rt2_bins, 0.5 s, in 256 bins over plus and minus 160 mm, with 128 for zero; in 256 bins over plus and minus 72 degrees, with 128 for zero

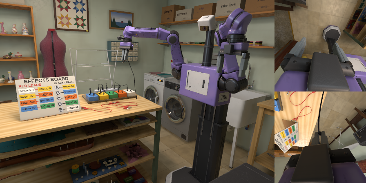R 502 -399 1289, 26 15 -95, -52 85 0, 11. L 383 394 1304, 0 0 -100, 0 -100 0, 94. Base. Camera 1129 865 1413, -49 -83 -26, -86 50 3

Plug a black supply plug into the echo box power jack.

0 128 128 128 128 128 128 254 128 128 128 128 128 128 0 128 128 128
